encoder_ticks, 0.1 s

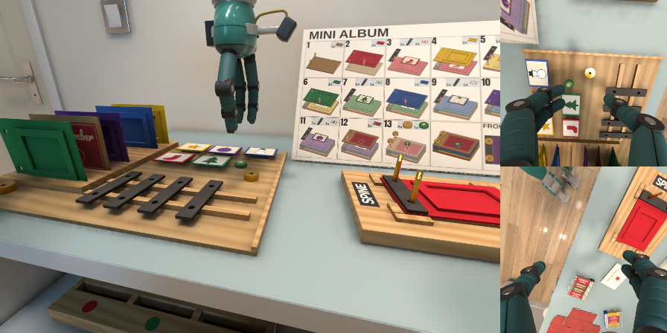R joints 97 70 -54 116 103 -102 29, 422 -194 1030, 0 0 -100, 75 66 0, 114, tips 0 -66 145, 12 65 147, -12 65 147. L joints 90 71 -58 104 94 -95 70, 491 243 965, 2 -2 -100, -96 -28 -1, 56, tips 0 38 146, 12 -35 147, -12 -35 147. Torso joints 442. Base. Head 30 21. Camera 185 47 1020, 81 47 -36, 50 -87 0
3156,2848,1429,3367,3223,884,2375,114,0,-66,145,12,65,147,-12,65,147,3068,2859,1384,3230,3119,972,2840,56,0,38,146,12,-35,147,-12,-35,147,442,0,0,2048,2389,2286

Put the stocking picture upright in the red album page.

3157,2848,1429,3368,3223,883,2376,114,0,-66,145,12,66,147,-12,65,147,3030,2931,1401,3229,3129,982,2765,56,0,37,146,12,-36,147,-12,-36,147,442,0,0,2048,2390,2286
